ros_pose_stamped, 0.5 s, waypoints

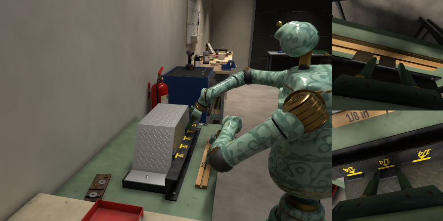R 593 -200 131, 47 8 -88, -17 99 0, 47. L 423 -13 57, 46 7 -89, -17 99 0, 60. Base. Camera 152 1106 667, 38 -87 -31, -92 -40 0
right_pose: {position: {x: 0.5933, y: -0.1999, z: 0.1315}, orientation: {x: -0.082, y: 0.965, z: 0.022, w: 0.246}}
right_gripper: {position: 0.0472}
left_pose: {position: {x: 0.4231, y: -0.0129, z: 0.0571}, orientation: {x: -0.081, y: 0.968, z: 0.019, w: 0.238}}
left_gripper: {position: 0.0602}
base: {forward: 0.0000, left: 0.0000, turn_left: 0.000}

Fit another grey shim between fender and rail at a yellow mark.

right_pose: {position: {x: 0.5929, y: -0.2008, z: 0.1152}, orientation: {x: -0.082, y: 0.967, z: 0.022, w: 0.240}}
right_gripper: {position: 0.0371}
left_pose: {position: {x: 0.4230, y: -0.0129, z: 0.0574}, orientation: {x: -0.081, y: 0.968, z: 0.018, w: 0.238}}
base: {forward: 0.0000, left: -0.0001, turn_left: 0.000}
